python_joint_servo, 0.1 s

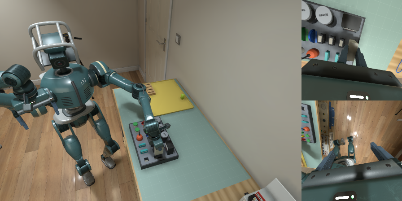R joints 158 41 -120 95 -41 106 -133, 355 -218 454, 0 0 -100, 0 -100 0, 110. L joints 86 17 -81 49 -112 95 96, 637 209 139, 10 22 -97, 91 -41 0, 23. Torso joints 387. Base. Camera 1002 -220 984, -54 52 -66, 68 73 2
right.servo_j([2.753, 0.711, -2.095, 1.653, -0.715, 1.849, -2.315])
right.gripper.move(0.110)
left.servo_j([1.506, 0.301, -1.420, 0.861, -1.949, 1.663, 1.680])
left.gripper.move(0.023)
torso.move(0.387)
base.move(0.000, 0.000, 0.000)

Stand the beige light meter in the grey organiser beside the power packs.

right.servo_j([2.754, 0.712, -2.095, 1.654, -0.715, 1.849, -2.315])
left.servo_j([1.476, 0.285, -1.430, 0.833, -1.959, 1.623, 1.672])
left.gripper.move(0.017)
